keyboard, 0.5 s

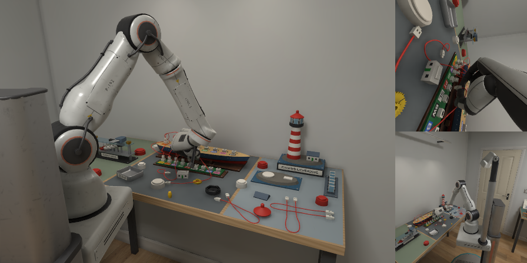R -46 479 1190, 27 69 67, -88 -11 47, 0, tips 25 52 154, 26 80 157, 10 63 90, -15 61 80, -31 59 73. Base. Camera 534, -1 29 96, 100 2 0

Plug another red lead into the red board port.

> d1 f2 i1 q1 j1 thumb -1 -4 2 index 0 4 1 middle 0 0 4 ring 0 -1 3 little 0 -1 3
